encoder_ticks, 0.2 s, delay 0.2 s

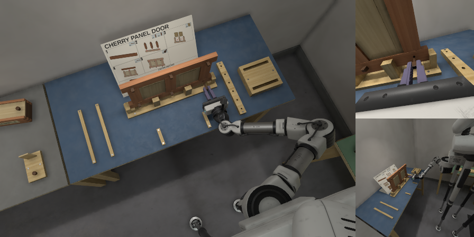R joints 71 86 -130 124 -31 -60 -63, 771 -71 80, 98 0 -21, 0 -100 -1, 11. Torso joints 685. Base. Camera 371 227 1228, 26 -10 -96, -35 -94 0
2853,3024,571,3460,1691,1364,1334,11,685,0,0,2048

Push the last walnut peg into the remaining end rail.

2849,3025,575,3453,1695,1367,1335,0,685,0,0,2048
